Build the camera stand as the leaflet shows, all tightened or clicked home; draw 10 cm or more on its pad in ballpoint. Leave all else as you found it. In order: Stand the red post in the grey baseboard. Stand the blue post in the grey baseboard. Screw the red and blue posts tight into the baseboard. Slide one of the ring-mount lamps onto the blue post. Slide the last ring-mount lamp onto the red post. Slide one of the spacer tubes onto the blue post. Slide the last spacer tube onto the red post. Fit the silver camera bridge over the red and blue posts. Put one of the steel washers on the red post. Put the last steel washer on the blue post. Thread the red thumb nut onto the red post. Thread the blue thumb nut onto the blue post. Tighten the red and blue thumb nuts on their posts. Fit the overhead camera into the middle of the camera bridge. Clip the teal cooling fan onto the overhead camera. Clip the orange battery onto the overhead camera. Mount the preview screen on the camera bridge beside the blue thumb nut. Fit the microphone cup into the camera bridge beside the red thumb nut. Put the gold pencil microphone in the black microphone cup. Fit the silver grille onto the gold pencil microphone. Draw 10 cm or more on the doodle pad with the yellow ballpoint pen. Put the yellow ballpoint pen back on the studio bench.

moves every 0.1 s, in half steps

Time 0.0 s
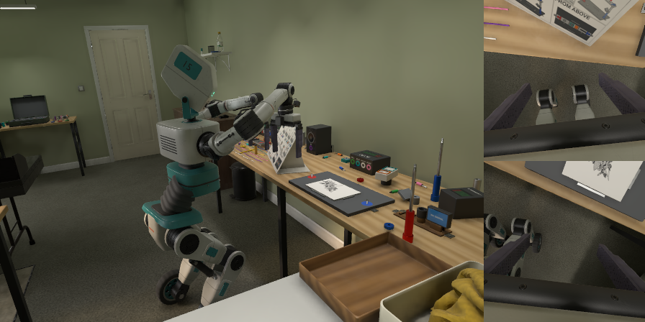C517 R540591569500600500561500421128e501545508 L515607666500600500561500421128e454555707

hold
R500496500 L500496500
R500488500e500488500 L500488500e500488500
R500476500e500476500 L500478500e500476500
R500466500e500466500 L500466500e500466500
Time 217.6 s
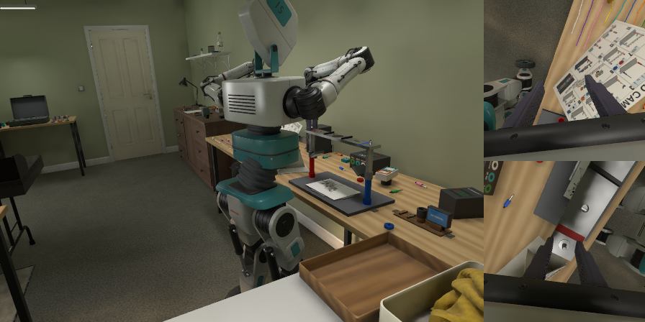C517 R580578628500600500427500431041e612500560 L521561694500600500560500580078e452522685

hold
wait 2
R502486497
R509472492
R532472471
R554478448
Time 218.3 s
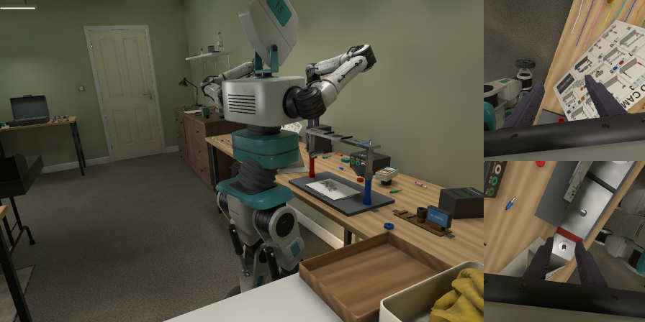C517 R583574625500600500427500431041e614498556 L521561694500600500560500580078e452522685

R567482438
R571482433
R571484433498500499500
R571484433e522496424
R571482433
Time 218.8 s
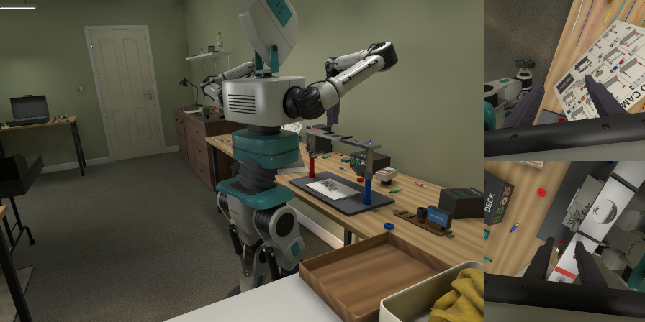C517 R601570609500600501427500431041e623498534 L521561694500600500560500580078e452522685

R571482433
R571484433
R572482434
R572482434
R570482435e498508436
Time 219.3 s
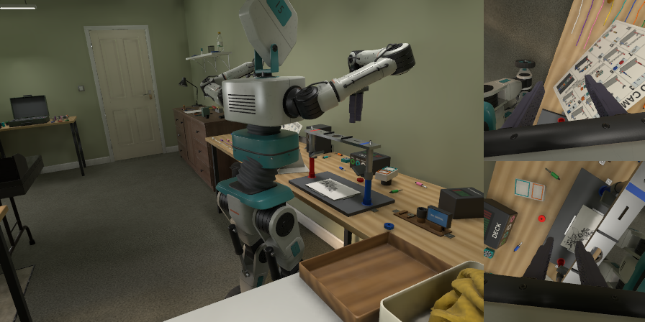C517 R620565591500600501427500431041e626501513 L521561694500600500560500580078e452522685

R567484438e495506444
R561486443
R547488455
R533492470
R516496485
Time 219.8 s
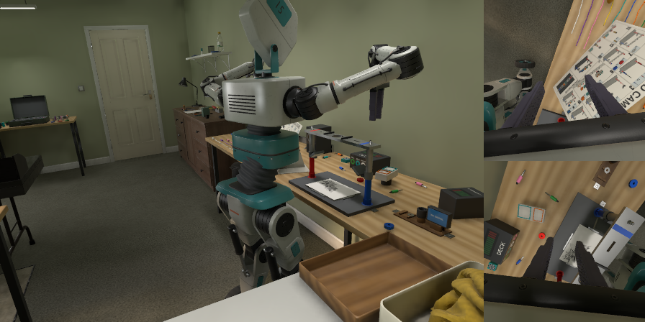C517 R637561575500600501427500431041e626504501 L521561694500600500560500580078e452522685

hold
hold
hold
hold
B500500499
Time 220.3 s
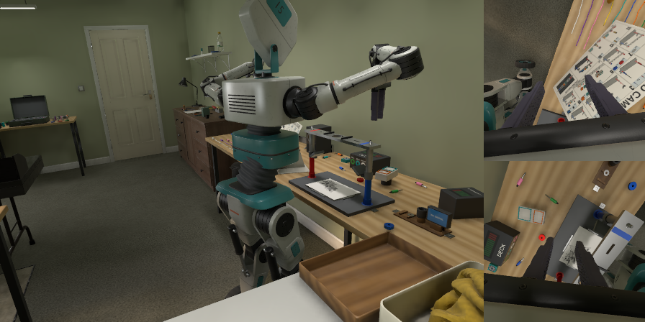C517 R637561575500600500427500431041e625504501 L521561694500600500560500580078e452522685

B500500492
B500500479
R501500498 B500500464
L503500500 B500500451
R502500497 L503500499 B500500441
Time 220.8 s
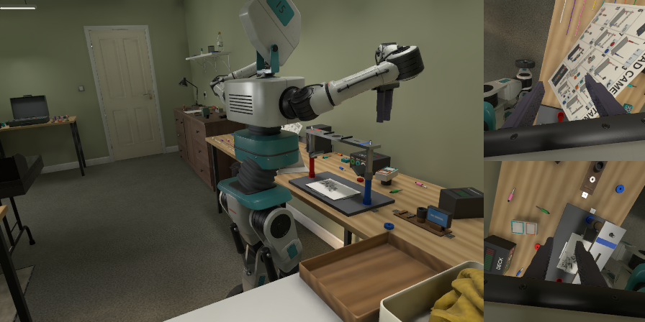C517 R638561558500600500419500441041e619504489 L538561691500600500570500572078e465522690

B500500434
L501500498 B500500430
R498500499 B500500429
B500500432
B500500439
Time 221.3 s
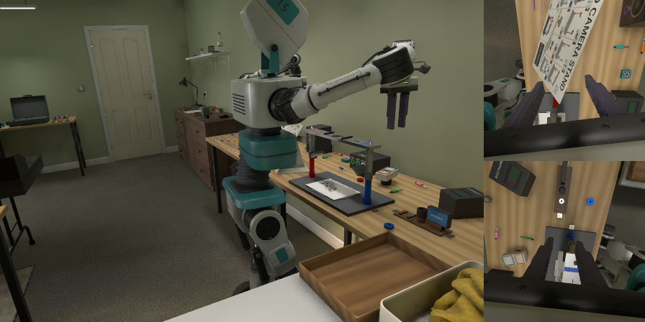C517 R634561524500600500407500464041e597504463 L572561679500600500586500551078e501522697

B500500449
R500500502 B500500461
L500500502 B500500474
R502500502 L498500502 B500500489
R501500504 L497500504
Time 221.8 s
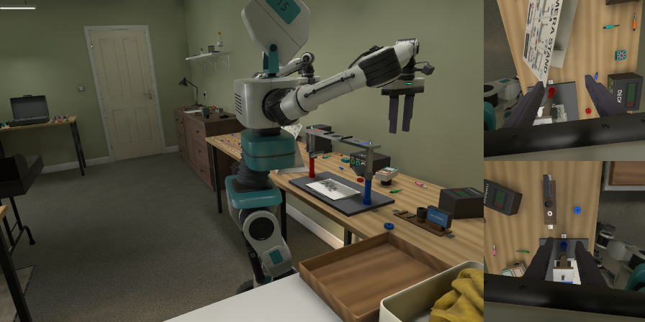C517 R630561511500600500403500474041e584504452 L584561671500600500591500542078e520522696

hold
hold
R500500498
hold
hold
hold
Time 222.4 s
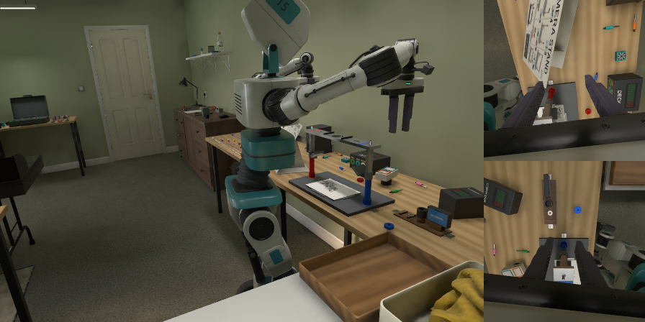C517 R630561512500600500403500474041e585504453 L584561672500600500591500542078e519522696

R505516509500500500487
R509536522500498500500
R515556535500496500500
R520570542500496500500
R523580544500496500500
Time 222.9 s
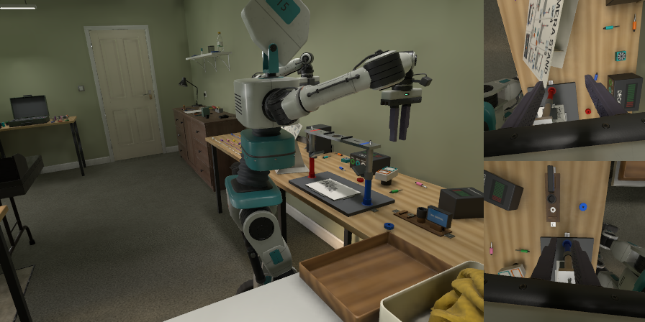C517 R633572519500600500404500472028e590507457 L584561672500600500591500542078e519522696

R526584541500494500500
R530586529e528528529
R534586516502496498500e523530524
R535588499502494498500
R530590487500494498500
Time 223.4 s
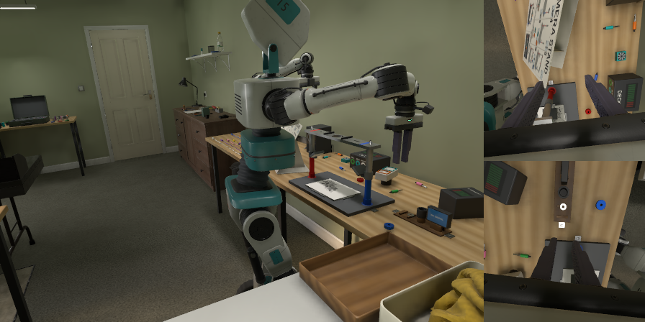C517 R640593525499600500405499468028e598516465 L584561672500600500591500542078e519522696

R524590477500496498500
R517590470500496498500
R512592465500496498500
R510592465500494500500
R510588465e499534496
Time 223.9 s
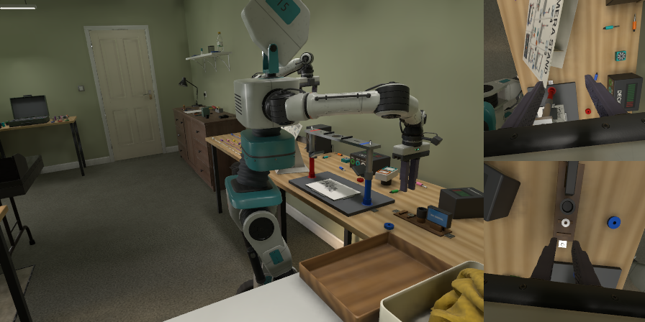C517 R646621517499600500407499463028e599528464 L584561672500600500591500542078e519522696

R507580467500496498500
R506560477500496498500
R504540485
R503520492
hold
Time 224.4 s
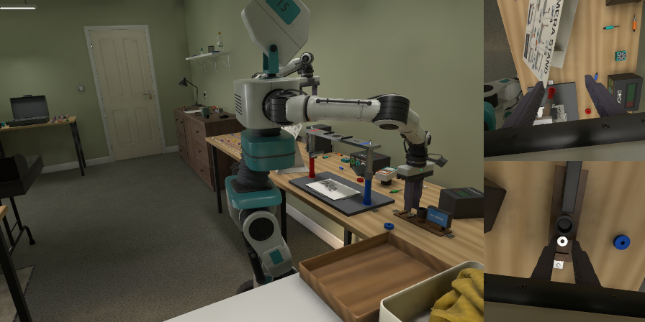C517 R647636511500600500408500461028e599535464 L584561672500600500591500542078e519522696

hold
hold
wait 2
R500502500
R502512502
R503522505500498500500
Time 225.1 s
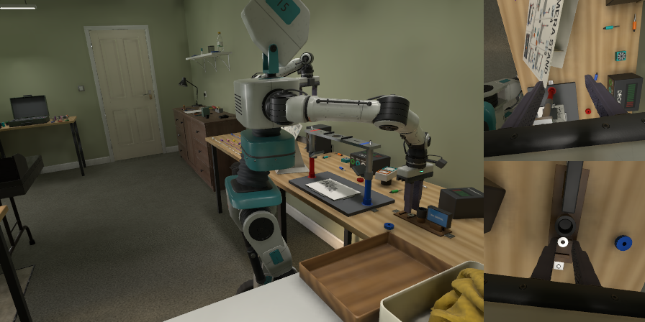C517 R647637511500600500408500461028e599535465 L584561672500600500591500542078e519522696

R503524505
R502520502
R502512500
hold
hold
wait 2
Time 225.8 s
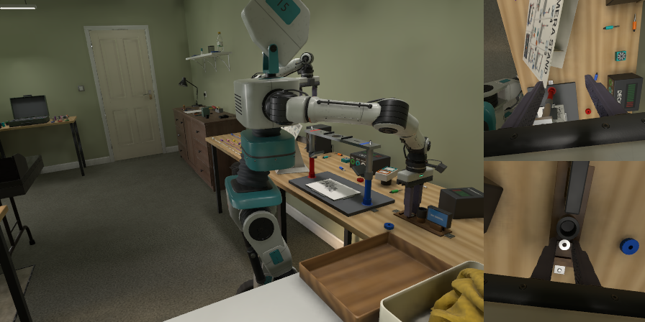C517 R648641512500600500408500460028e600538466 L584561672500600500591500542078e519522696

R500502500
R500504500
R498506500
R498506500
R500506500
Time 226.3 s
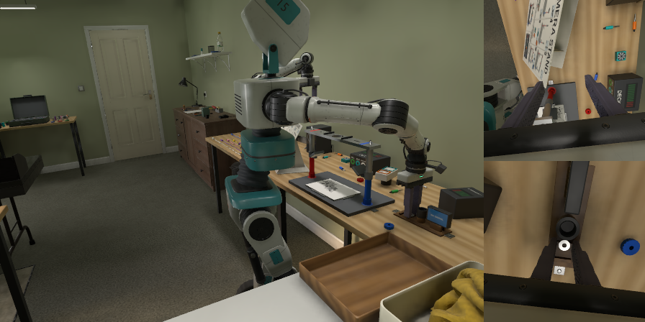C517 R648642512500600500408500460028e600538466 L584561672500600500591500542078e519522696

hold
R500500500
hold
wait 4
R500500500500500500471
hold
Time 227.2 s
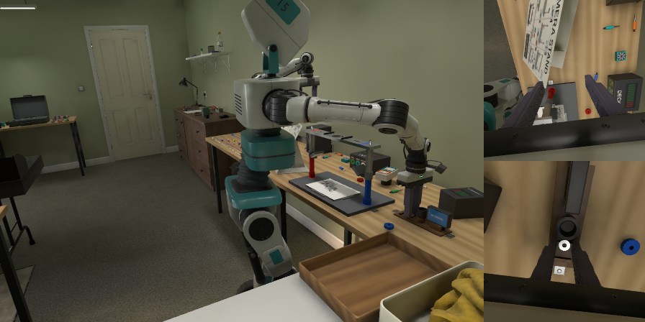C517 R648642512500600500408500460028e600538466 L584561672500600500591500542078e519522696

hold
hold
hold
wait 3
R500482500
R500460500
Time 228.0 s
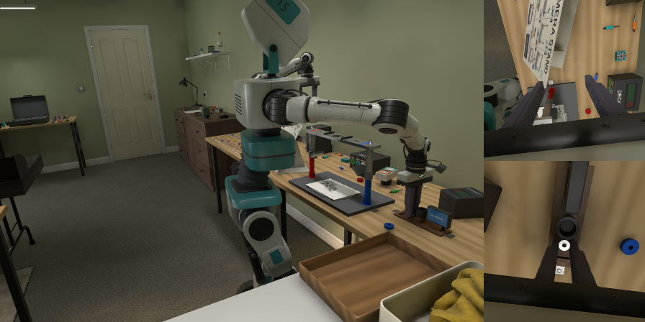C517 R648640512500600500408500460020e600537466 L584561672500600500591500542078e519522696

R497440504
R493426507
R490414511
R488406512
R486404512
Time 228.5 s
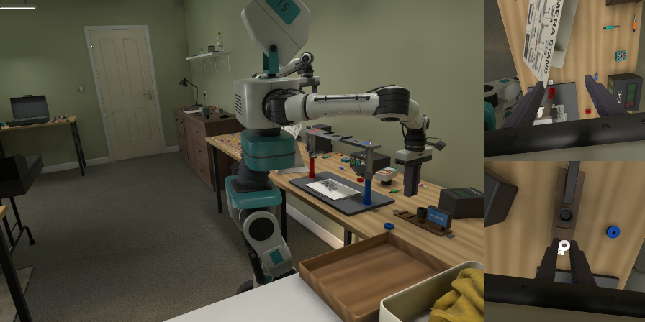C517 R646619514501600500408501460020e597527461 L584561672500600500591500542078e519522696

R484404512e491456493
R486404514e490452496
R486402514
R486404512
R486406512
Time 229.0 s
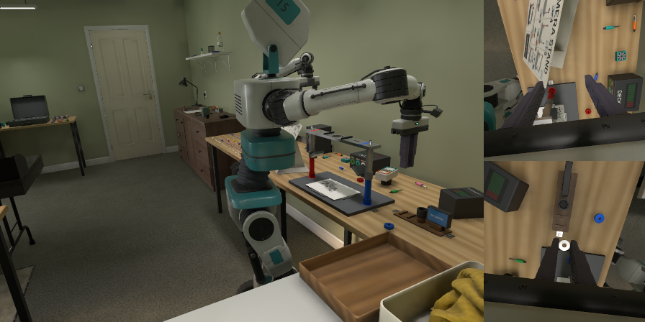C517 R642592517501600500408501460020e594516460 L584561672500600500591500542078e519522696

R483410516
R478416523
R469434531500502502500
R457450540e498470514
R446470548e499470518
